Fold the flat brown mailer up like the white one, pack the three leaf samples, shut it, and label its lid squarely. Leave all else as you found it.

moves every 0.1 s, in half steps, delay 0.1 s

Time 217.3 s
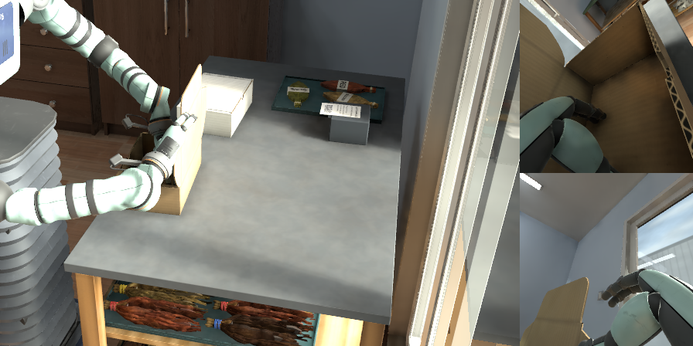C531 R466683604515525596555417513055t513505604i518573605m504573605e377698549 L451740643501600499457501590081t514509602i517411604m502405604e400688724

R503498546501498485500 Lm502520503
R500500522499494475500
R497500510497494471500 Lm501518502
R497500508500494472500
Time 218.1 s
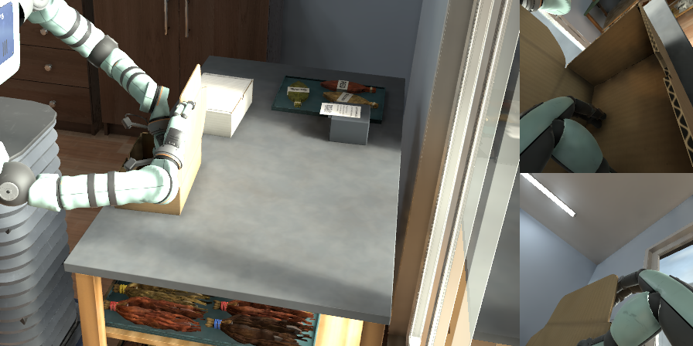C531 R466683615515520597524404516055t514505604i517573605m504573605e385695561 L451740644502600498457502590081t512507602i517411604m504416605e399688725

R488502507494502462500i501499501 Lm501506503
R489502504493502460500t495501500 Lt500499500m501505503
R491506505494502462500t493501500 Lm501504503
R491510505497502463500t491500500 Lt501500500m501503502
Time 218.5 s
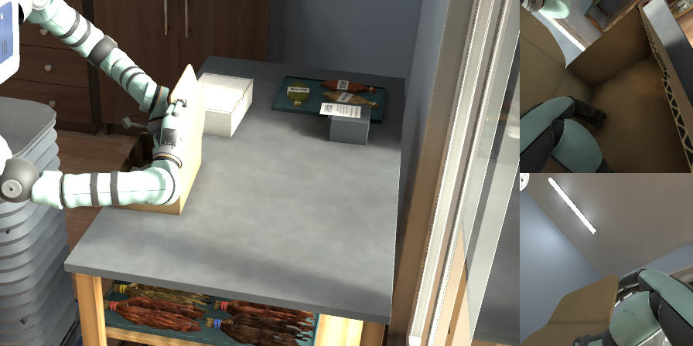C531 R463683615522519596498402520055t519506604i517575605m504573605e386694563 L451740644502600498457503590080t511506602i517411604m504416606e399688725

R491512505497502463500t489499500i502496501 Lt501502501m501502502
R491514505495502464500t489498500 Lt502504501m501500502
R493516505497504469500t489496499 Lm501499502
R496518506498504473500t489494499i502496500 Lt502503500m501498502
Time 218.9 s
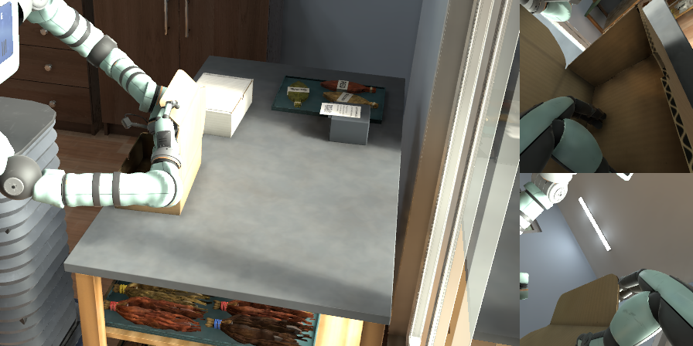C531 R461685615528516595473407523051t516510605i517574606m504573605e387693564 L451739644502600498457503590081t511507603i517411604m504416606e399688725

R496520506497504475500t489492499 Lm502497502
R495522504498506477500t490490499i503496500 Lm502496501
R496532501502510484500t491488499 Lm501496501
R500540500505514492500t492487498 Lt501500500m501495501
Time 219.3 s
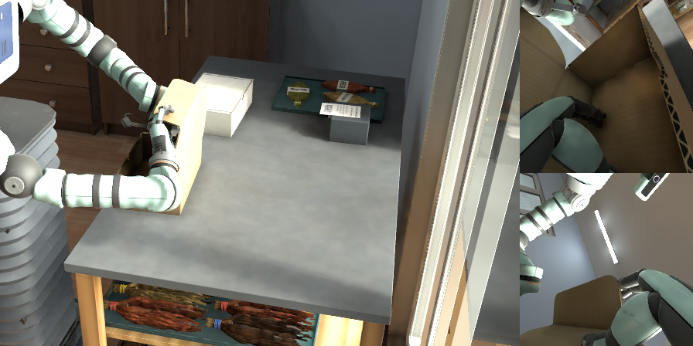C531 R460689616534511593458413525048t512513605i517573606m504573605e387694565 L451739644503600497457503590081t513510603i517411604m504415606e399688725

R502540499506516500500t493486498i503496500e481516507 Lm501495501
R504532499507516506500t495487498e478516500 Lm501494500
R503500497498500501500t497488498 Lt501500499m501494500
R503470497490482495500t503501500i499496500m500498500 Lm501493500
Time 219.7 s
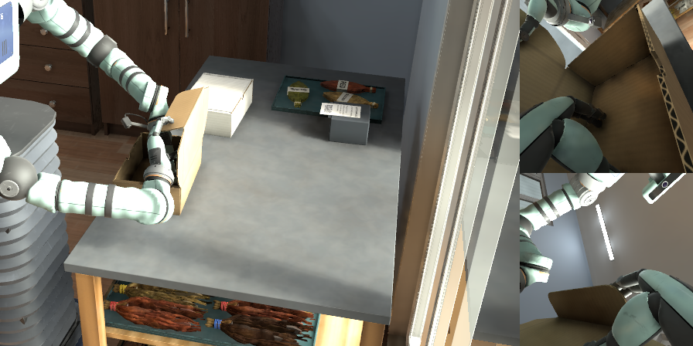C531 R460695617545505589460412525056t508505604i519574605m503573605e383697567 L451740644502600497457503590081t513509603i517411604m504414606e399688725

R505464496490482502500t504515500i498493500m500495499 Lm500493500
R505472496496490512500t504527499i498487499m500492499 Lt502499500m500492500
R504476494499494520500t504527497i499485499m500493499 Lt502498501
R504478494500496523500t501492501i500503500m500504501 Lt501496501m500491500
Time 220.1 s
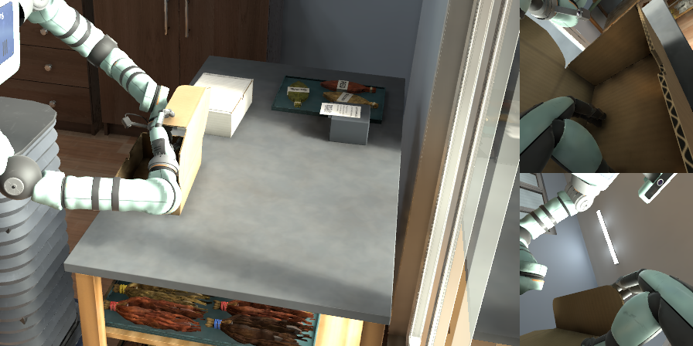C531 R460689617535511593459412525043t511513604i518570605m503569604e386694564 L451740644502600497457503590081t514509602i517411604m504413606e399688725

R506480493502498527500t500483501i500508500 Lm500490499
R507484491504500533500i500511500 Lt500496501
R508486488505502536500 Lm499490499
R506486481505502536500t500497500i500502500 Lm499491500
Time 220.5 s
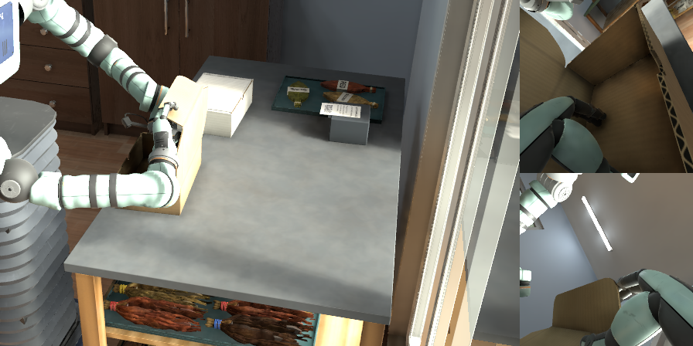C531 R461685616530516594478405524051t512509605i518573605m503572605e384695562 L451740645502600498457503590081t514508603i517411604m504411605e399688725

R496488450505504535500i500498500 Lm499494500
R488492417507508536500
R481494406505508535500 Lm499500501
R477496412502508533500 Lm500503501
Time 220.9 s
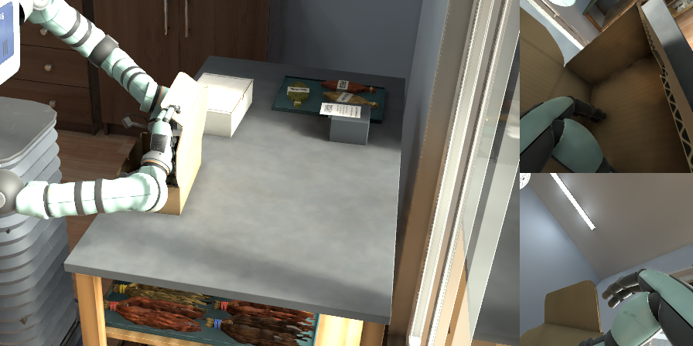C531 R460684605529521593505402520055t512505605i518574605m503572605e377699556 L451740644501600499457501590081t514509603i517411604m503402604e400688725

R478496425495506527500 Lt500496501i501500500m500505502
R480496437487504518500 Lm500506502
R480496448477500507500 Lt499496501m500508502
R479494457468498499500 Lm500509502
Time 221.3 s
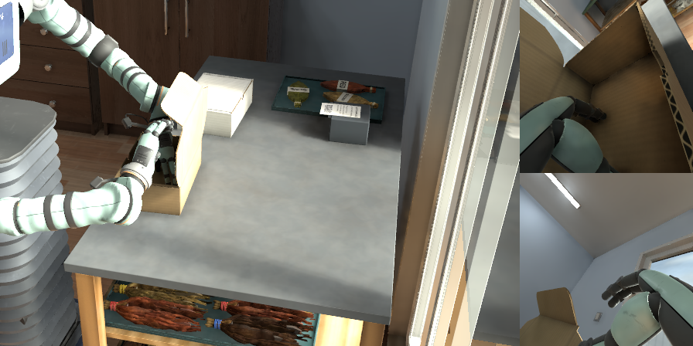C531 R455683588528530591526406523055t512505605i518573605m503572605e368700543 L451740644501600499457501590081t513510603i518411604m503403604e400688725

R479492461464496496500 Lm500510503
R478492464464494496500 Lm500511503
R478494465464494496500 Lt499495501i500499500m500513503
R479494467466496496500 Lm500514503
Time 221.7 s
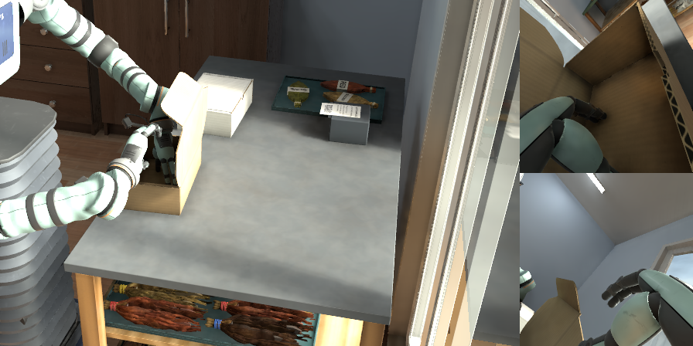C531 R450683579527552581524415547055t512505605i518573605m503572605e365695529 L451740644501600499457501590081t513510603i518411604m503404604e400688725

R488494479478496498500 Lm501515503
Lt499495500m501516503
R501498502 Lm501517503
Lm501518503
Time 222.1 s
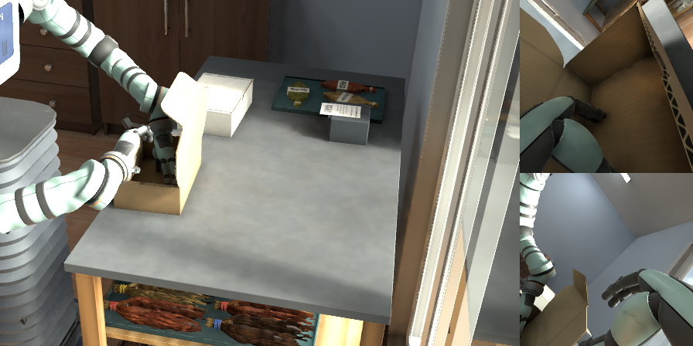C531 R448683573526565572522424561055t512505605i518573605m503572605e364690522 L451740644501600499457501590081t513510603i518411604m503404604e400688725

Lm501519503
Lm501519503
Lm501519503
hold
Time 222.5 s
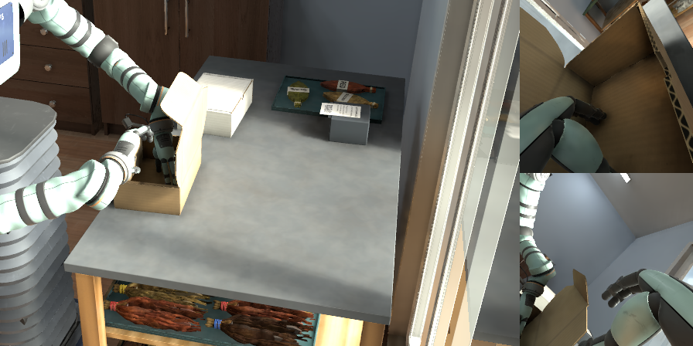C531 R447683574526565572522424561055t512505605i518573605m503572605e364690523 L451740644501600499457502590081t513508602i518411604m503409604e400688725

hold
Lt500499500
hold
Lm501510502
Lm502508503
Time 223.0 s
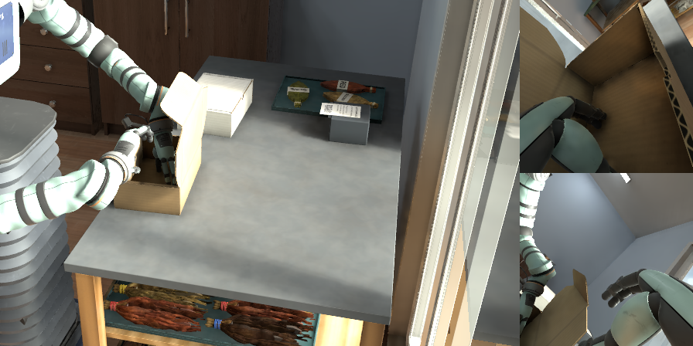C531 R448683574526565572522424561055t512505605i518573605m503572605e364690523 L451740644502600498457503590081t513507602i518411604m503416605e399688725

Lm502506503
Lm502505503
Lt500501501m502504503
Lm502503502
Lt500500501m502502502
Lt501499500m502501502
Lt501498500m501500502
Lm501499501
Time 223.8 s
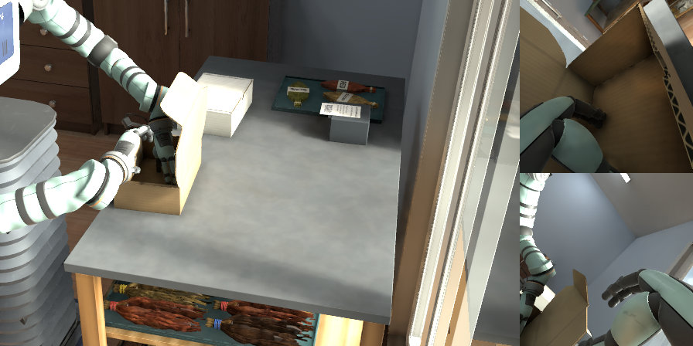C531 R447683574526565572522424561055t512505605i518573605m503572605e364690523 L451739644502600498457503590081t513507603i518411604m504415606e399688725

Lt501499500m501498501
Lm501497501
Lm501496501
hold
Lm502495501
Lm502494501
Lm501493501
hold
Lm501492500
Lm501491500
hold
Lm501490499
Lm501489499
hold
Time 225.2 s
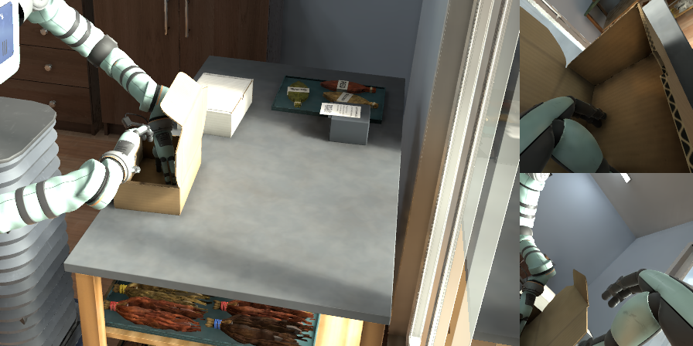C531 R447683574526565572522424561055t512505605i518573605m503572605e364690523 L451739644502600498457503590081t513505603i518411604m504414606e399688725

Lm501491499
Lt502500500m501494499
Lm500497500
Lm500500501
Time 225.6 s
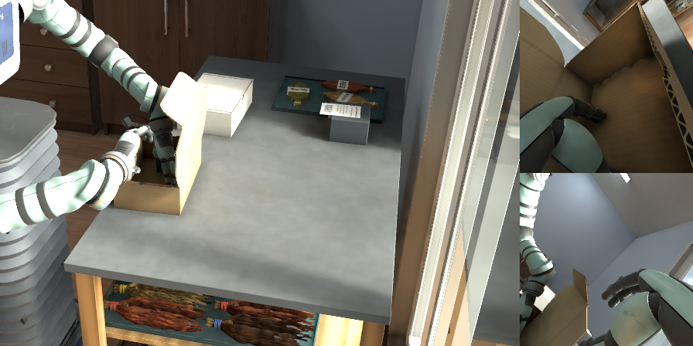C531 R448683574526565572522424561055t512505605i518573605m503572605e364690523 L451740644501600499457501590081t513506603i518411604m504404604e400688725

Lm499502501
Lm499504501
Lm499505501
Lm499506502
Lm499508502
Lm499509502
Lm499510502
Lt503499500m499511503
Lm499512503
Lm499513503
Lm499514503
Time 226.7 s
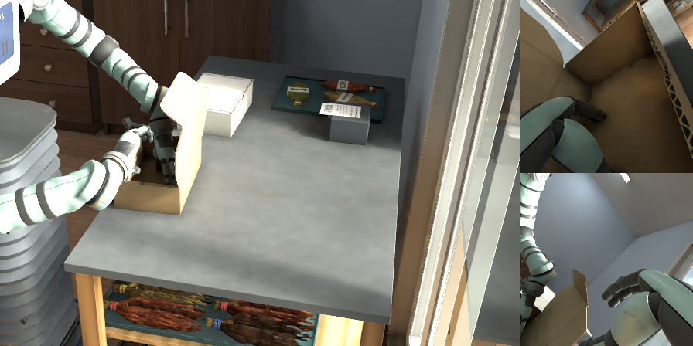C531 R448683574526565572522424561055t512505605i518573605m503572605e364690523 L451740644501600499458501591081t513508602i518411604m504405604e400688724

Lm499516503
Lm499517503
Lm499518503
Lm499518503
Lm499518503
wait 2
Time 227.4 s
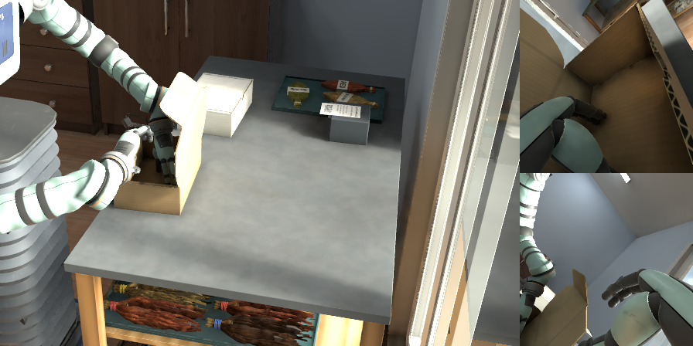C531 R447683574526565572522424561055t512505605i518573605m503572605e364690523 L451740643501600499458502591081t513508602i518411604m503410604e400688725

hold
Lm500512503
Lm500511503
hold
Lm499510503
Lt501499500
Lm499509502
hold
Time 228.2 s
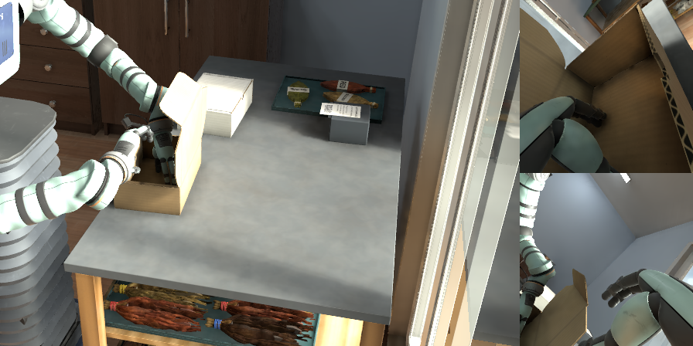C531 R447683574526565572522424561055t512505605i518573605m503572605e364690523 L451740643502600498458503591081t514507602i518411604m503413606e399688725

Lm500508502
Lt500499500
Lm500507502
hold
Lm499507502
Lm499506502
hold
Lt499499500m499505502
hold
hold
Lm500504502
hold
hold
Lm499503502
hold
Lt498499500
Lm499502502
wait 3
R480492458497510503500 L513516501m500502501
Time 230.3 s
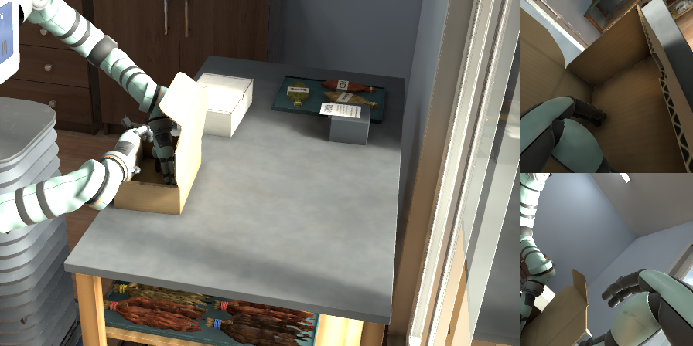C531 R447683574526565572522424561055t512505605i518573605m503572605e364690523 L450740644502600498457503590081t514506602i518411604m503412606e399688725

R458486418495520504500 L529516497506502504500m500501501
R448484404493524505500 L547516493506504504500
R450486403494524507500 L562516489
R453486405494524507500 L569516491506502504500m497497502
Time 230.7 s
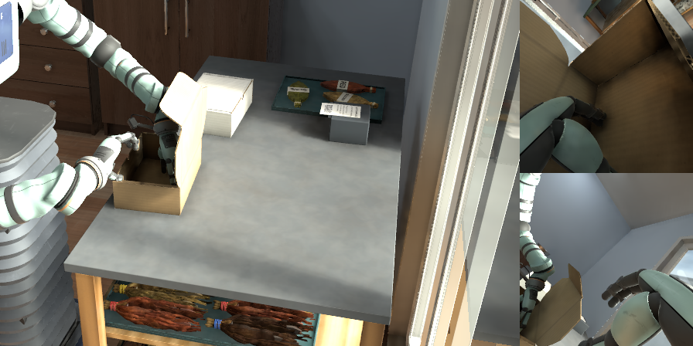C531 R440680559533568566531426560055t512505605i518573605m503573605e352688515 L456740642502600497459503591081t513507602i518411604m507414605e403687722

R454486406494522507500 L569516491506504504500m496496501
R453484405494522507500 L569516491m496495501
R453484405494524507500 L567518491506502504500t499500501m495495501
R453486405494524507500 L555516494t499499501m495494501
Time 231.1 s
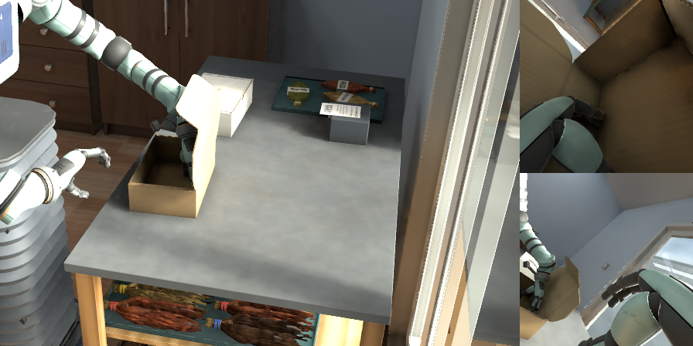C531 R428677538541572556545431557055t512505605i518573605m503573605e335682508 L470740639501600497462503593081t513506602i518411604m507414605e413685713

R453486405494522507500 L542514497507500502500t499495502i500503501m494498501
R453486405492522507500 L524498501
R453484405491524505500 L510476505m494499501
R451482405493524505500 L502436510501496502500t500501501m495501501
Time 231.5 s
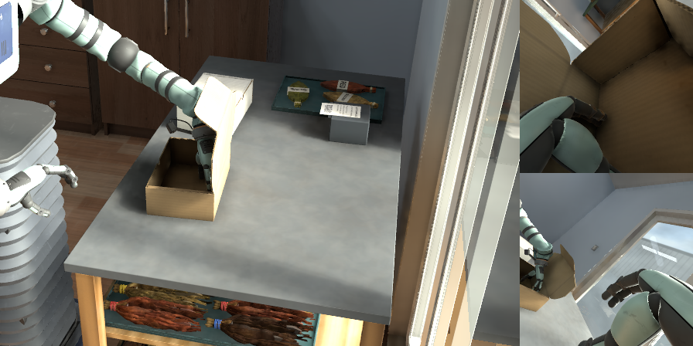C531 R417675516546577545557436551055t512505605i518573605m503573605e320675506 L478739637501600499464501593078t513503604i518414605m503411606e418683707

R447482405493524505500 L493406520498496501500t500504501m498501500
R443482406493524505500 L489406538490500497500t500505500m499502499
R448484413494522507500 L490420553483506494500m503502499
R469490446495514504500 L493436565477510491500m504501499
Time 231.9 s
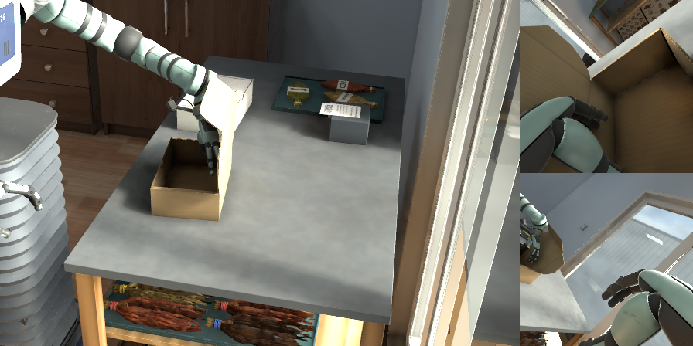C531 R407671495550580532568440543055t512505605i518573605m503573605e311669505 L478723642501600496462504592079t512506605i518415606m499413606e418677716

L496448572476508492500
L500458573483498496500
L503466570493486498500
L507474568501474502500
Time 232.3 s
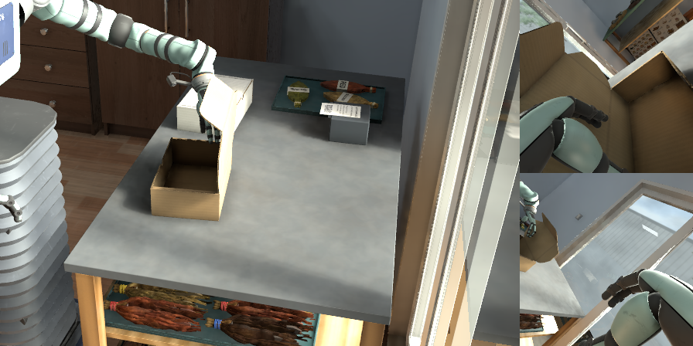C531 R403670488551582527572442540055t512505605i518573605m503573605e309667505 L478711656507598482466520592080t512507604i518415606m503414605e411673730

L510478567506466504500
L512478566508466505500
R498498501 L515476567507466508500e488472526
L519472568502466512500
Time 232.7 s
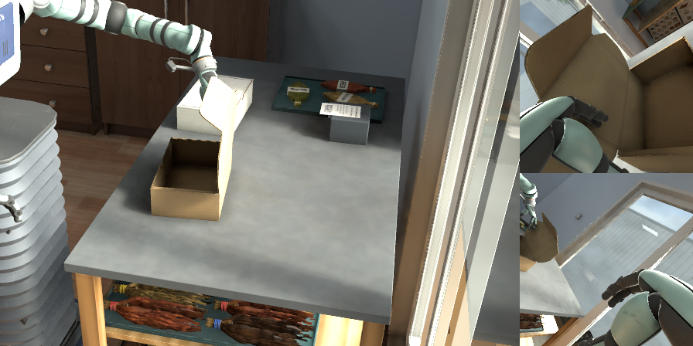C531 R403670488551582527572442540055t512505605i518573605m503573605e309667505 L480706670508599486446516582080t512507604i518415606m503414605e406667738

L525470570499466515500
L525468572498466516500
L526466569498466516500
L526466567498468516500
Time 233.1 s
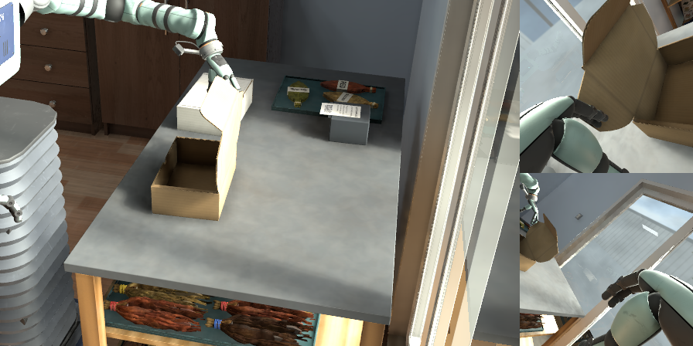C531 R403670488551582527572443540055t512505605i518573605m503573605e309667505 L485700685501599488425509565080t512507604i518415606m503414605e405660743

L527464565497466514500
L534458549494466511500
L537454531491468510500
L544450513488466507500
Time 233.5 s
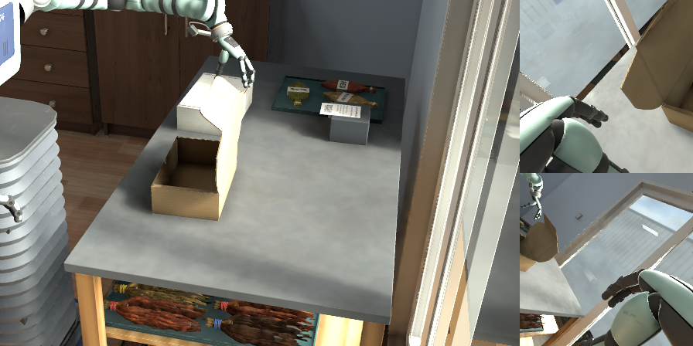C531 R403670488551582527572443540055t512505605i518573605m503573605e309667505 L492693698493598483410501544080t512507604i518415606m503414605e407653744

L548448501486466503500
L548446497486466503500
L544448498488468502500
L525466499492480501500
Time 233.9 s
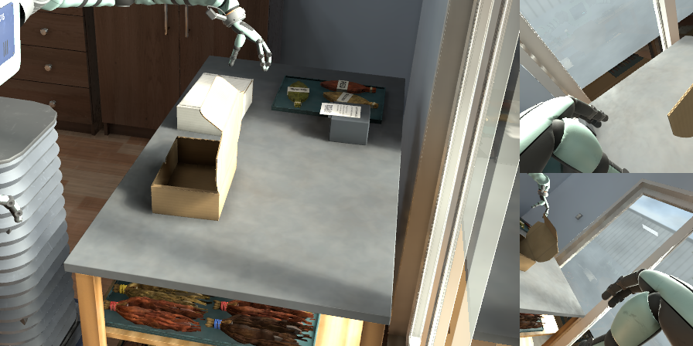C531 R403671488551582527572443540055t512505605i518573605m503573605e309667505 L502682699494596472402500520080t512507604i518415606m503414605e413648740

hold
hold
hold
L498498501
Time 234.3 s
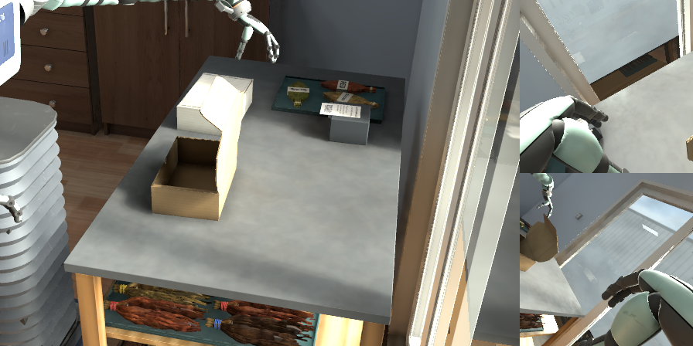C531 R403671488551582527572443540055t512505605i518573605m503573605e309667505 L506678699496595468401500511080t512507604i518415606m503414605e415647739

hold
hold
R497496499
hold
hold
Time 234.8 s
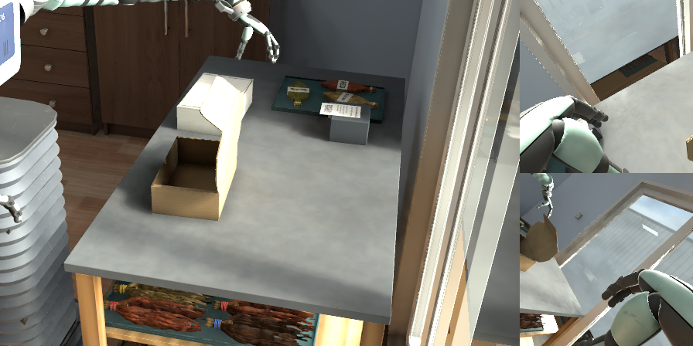C531 R403670487551582527572443540055t512505605i518573605m503573605e309667505 L506678699496595468401500511080t512507604i518415606m503414605e415647739

hold
B500502500
B502509500
B503519500
B505528500
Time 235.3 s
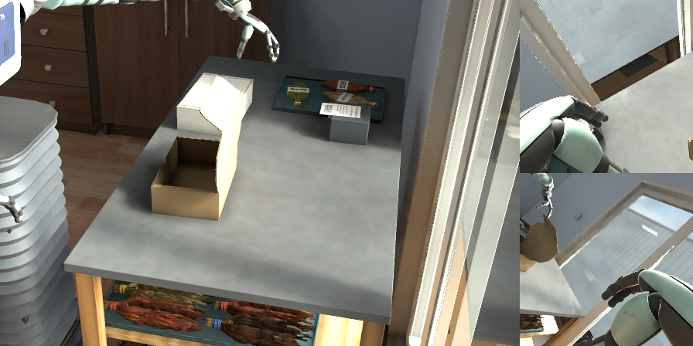C531 R403671489551582528571442539055t512505605i518573605m503573605e310667506 L506677700496595468401500511080t512507604i518415606m503414605e416647740

B506537500
B508545500
B509552500
B510558501
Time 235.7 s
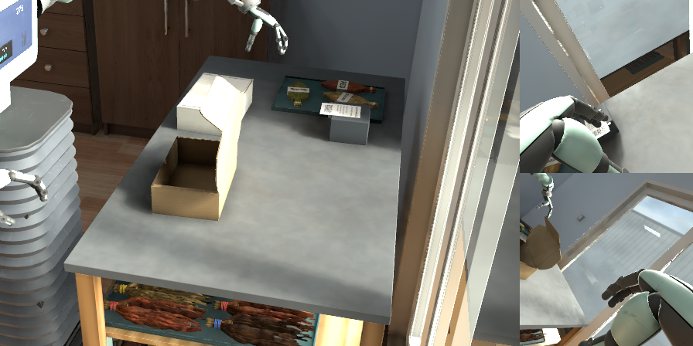C531 R410670506551582527572443540055t512505605i518573605m503573605e315667521 L513678717496595468401500511080t512507604i518415606m503414605e422647755

B510562501
B511565500
B512567500
B512567501
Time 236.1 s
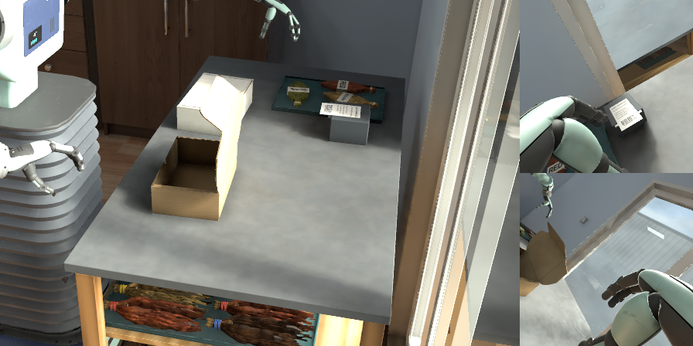C531 R420670532551582527572442540055t512505605i518573605m503573605e325667546 L523678744496595468401500511080t512507604i518415606m503414605e431647780

B511565501
B510562500
B510558500
B509552500
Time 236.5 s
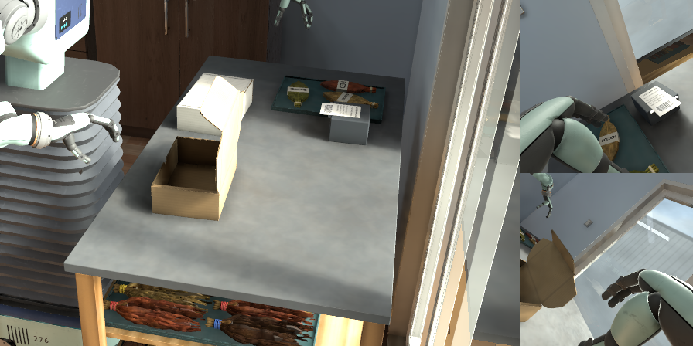C531 R431670560550582527572443540055t512505605i518573605m503573605e336667574 L534678771496595468401500511080t512507604i518415606m503414605e442647808

B508546500
B507538500
B505529500
B503519500
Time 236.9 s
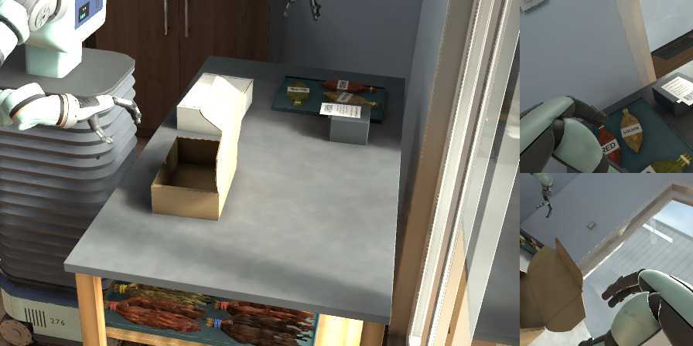C531 R439670578550582527572443540055t512505605i518573605m503573605e344667593 L541678790496594467401500511080t512507604i518415606m503414605e449647827

B502509500
hold
hold
hold
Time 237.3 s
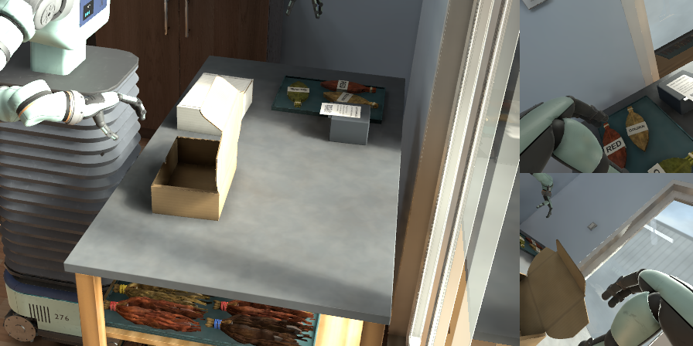C531 R440670581550582527572443540055t512505605i518573605m503573605e346667598 L542678792496595468401500511080t512507604i518415606m503414605e451647832

hold
hold
R500496504 L500500504
R498508501e507516502 L498508501e504512499
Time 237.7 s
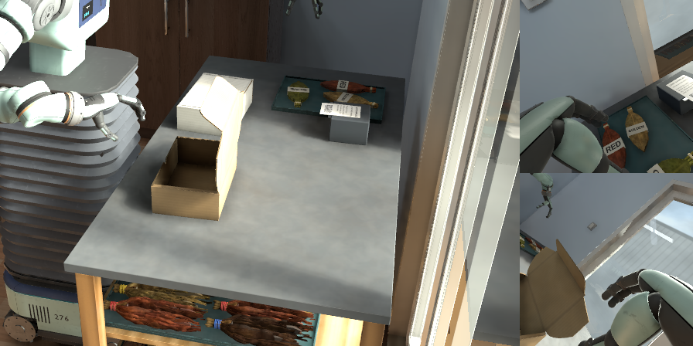C531 R440670581550582527572443540055t512505605i518573605m503573605e346667598 L542678792496595468401500511080t512507604i518415606m503414605e451647832

R499524498e510536503 L497524499e504526500
R500538500501500502500e510548503 L499540498501500502500e506540504
R501548502e510556505 L501550502e507548506
R501552502e508558505 L501552502e505548507
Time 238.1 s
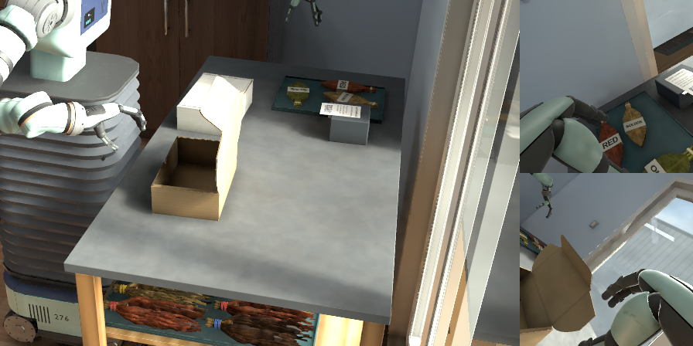C531 R440678581550582528572443540055t512505605i518573605m503573605e347674599 L542685792495595468401499511080t512507604i518415606m503414605e452652832

R498542501e506552504 L499544503e503544507
R496538501e505548502 L496538501e505542507
R496536501e504544500 L496534501e505538507
R498538501e505544502 L498536501e505538507
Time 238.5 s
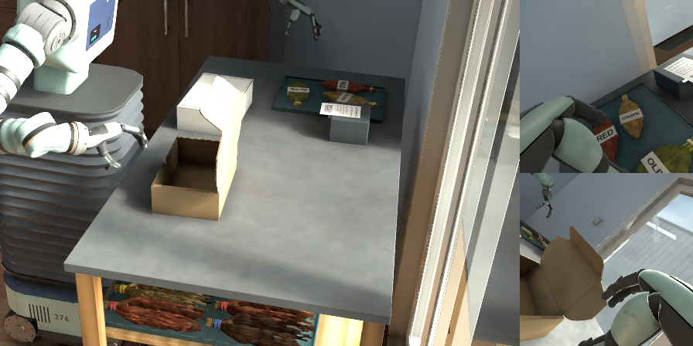C531 R440688581550582528572443540055t512505605i518573605m503573605e349685600 L542696792496595468401499511080t512507604i518415606m503414605e452662834

R498532501e506542500 L498532501e505534507
R498530501e506542500 L498530501e505532509
R496530501e504544500 L498530501e504532509
R496524501e504542500 L496522501e504530509
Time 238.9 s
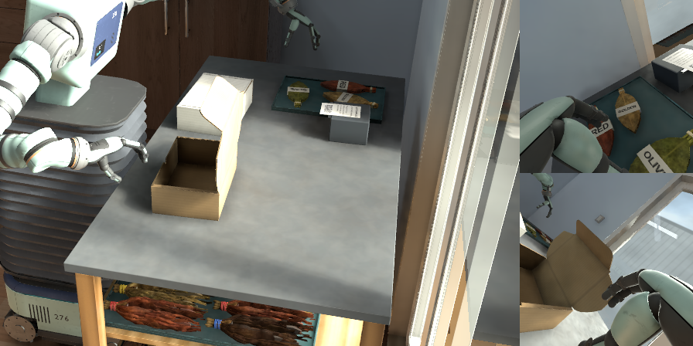C531 R440696581550582528572443540055t512505605i518573605m503573605e349695600 L543704792495595468401499511080t512507604i518415606m503414605e453670836

R496510501499500498500e504528499 L496504501499500498500e501516508
R496498501 L496492501
R496494501
hold
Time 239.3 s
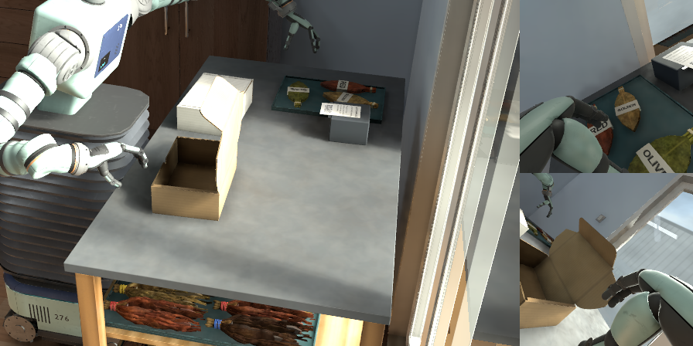C531 R440698581550582527572443540055t512505605i518573605m503573605e350701600 L542705792497595468401500511080t512507604i518415606m503414605e453673839

hold
hold
Le503514497
Le505536492
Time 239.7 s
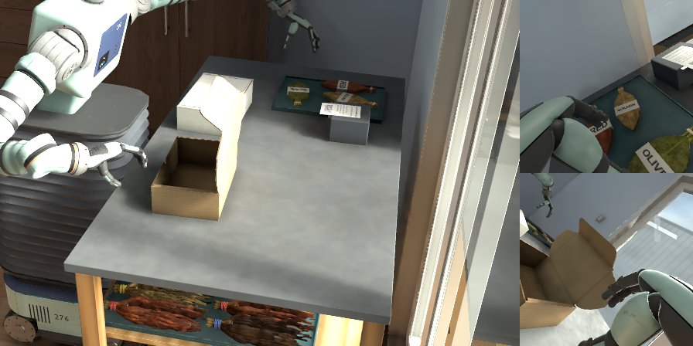C531 R440699581550582527572443540055t512505605i518573605m503573605e350701600 L542706792496595468401500511080t512507604i518415606m503414605e453673838

Le508552486
L498500501e508558482
Le509552479
hold
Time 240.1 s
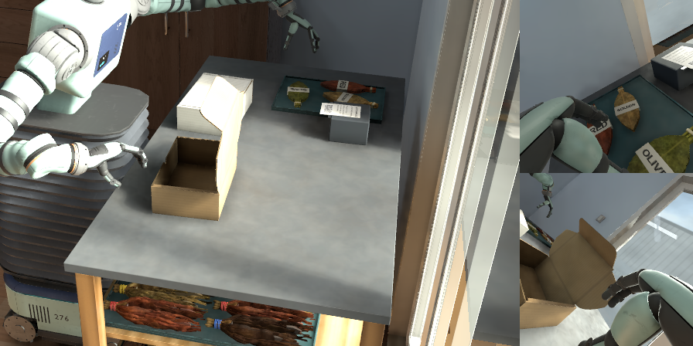C531 R440699581550582527572443540055t512505605i518573605m503573605e350701600 L542706792496595468401500511080t512507604i518415606m503414605e454682836

hold
hold
hold
L500538489500498500500
L502578478499496498500
